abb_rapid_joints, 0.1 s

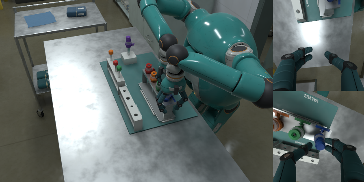R joints 130 18 -88 88 -62 74 158, 336 153 179, -2 3 -100, -40 91 4, 32, tips 0 -25 145, 12 25 147, -12 25 147. L joints 95 92 -58 111 -70 102 -145, 401 338 250, 1 0 -100, -99 16 0, 32, tips 0 25 145, 12 -24 147, -12 -24 146. Torso joints 464. Base. Camera 743 970 945, -23 -72 -65, -95 31 0
T_ROB_R: MoveAbsJ [130.4,18.1,-88.0,88.1,-61.6,74.4,158.3], vmax, fine, tool0;
T_ROB_R: g_MoveTo 32.4;
T_ROB_R: Set_thumb [0.0,-24.7,145.0];
T_ROB_R: Set_index [11.5,24.5,146.5];
T_ROB_R: Set_middle [-11.5,25.0,146.8];
T_ROB_L: MoveAbsJ [94.6,92.4,-58.0,111.0,-70.2,101.9,-144.7], vmax, fine, tool0;
T_ROB_L: g_MoveTo 31.6;
T_ROB_L: Set_thumb [0.0,24.7,145.0];
T_ROB_L: Set_index [11.5,-23.9,146.5];
T_ROB_L: Set_middle [-11.5,-24.0,146.4];
Set_torso [463.9];
Set_base [0.0,0.0,0.0];

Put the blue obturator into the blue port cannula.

T_ROB_R: MoveAbsJ [130.5,18.1,-87.9,88.0,-61.6,74.5,158.3], vmax, fine, tool0;
T_ROB_R: g_MoveTo 35.9;
T_ROB_R: Set_thumb [0.0,-26.7,146.0];
T_ROB_R: Set_index [11.5,27.3,146.5];
T_ROB_R: Set_middle [-11.5,27.3,146.8];
T_ROB_L: Set_thumb [0.0,24.8,145.0];
T_ROB_L: Set_index [11.5,-24.3,146.3];
T_ROB_L: Set_middle [-11.5,-23.7,146.3];
